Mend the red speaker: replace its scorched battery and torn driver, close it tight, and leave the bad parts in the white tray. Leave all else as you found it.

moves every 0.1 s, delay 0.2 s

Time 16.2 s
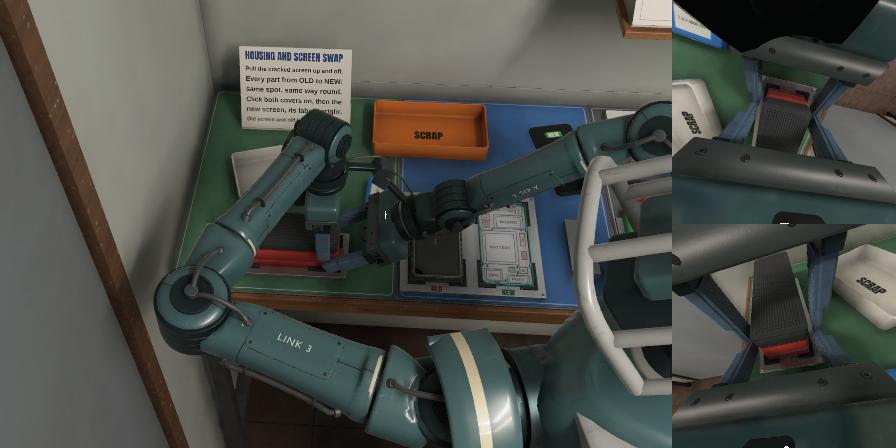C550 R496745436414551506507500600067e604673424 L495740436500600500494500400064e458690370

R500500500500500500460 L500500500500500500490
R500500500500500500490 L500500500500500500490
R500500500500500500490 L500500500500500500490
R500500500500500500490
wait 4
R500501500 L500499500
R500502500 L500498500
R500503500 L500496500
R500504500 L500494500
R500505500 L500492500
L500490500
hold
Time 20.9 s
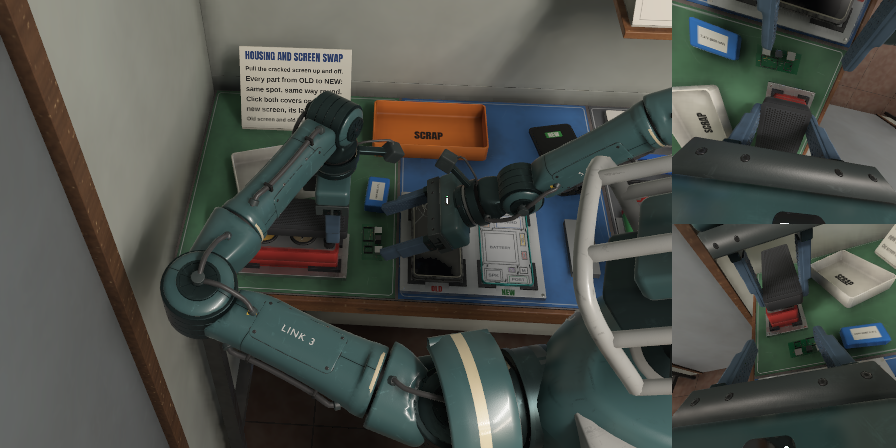C550 R523733434414551506507500600078e627653422 L503734440500600500494500400059e463686379

R547485497 L546501523e527494536
R547485497 L546500523e530494535
R548485497 L546501523500499499500e532496533
R547484497 L546503523e534498531
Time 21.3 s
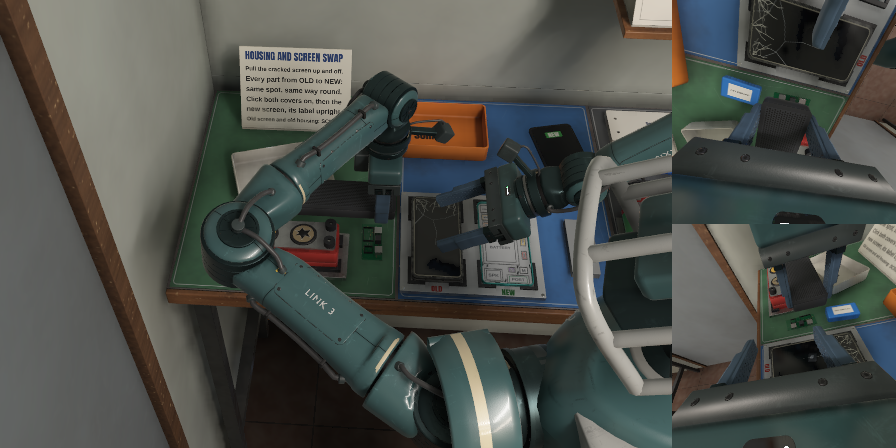C550 R543726433414551506507500600078e650649421 L522734450499600500495500400059e475682395

R544485498 L546504524501499500500e537499530
R540488498 L545503524501499500500e540499528
R529492499 L545503523500499500500
R518495499 L545504523
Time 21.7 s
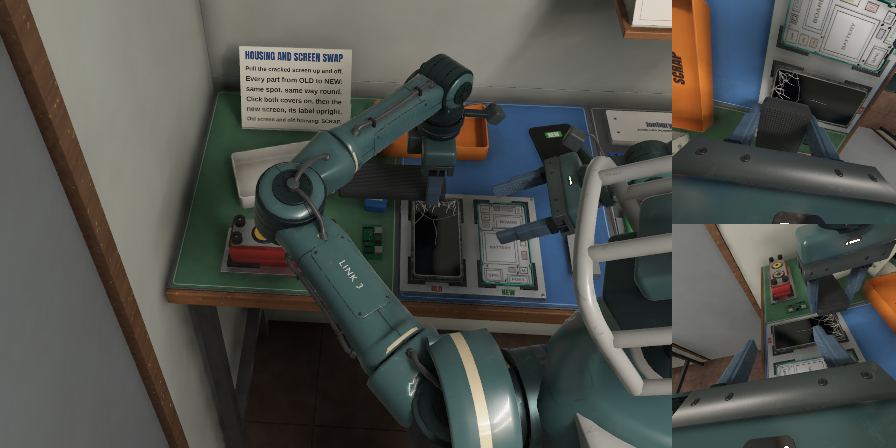C550 R563719432414551506507500600078e680660418 L542735460500600500496500400059e492682408

R508498500 L545504523
L545504523501499500500
L545504523e554504514
L543505523e556505509
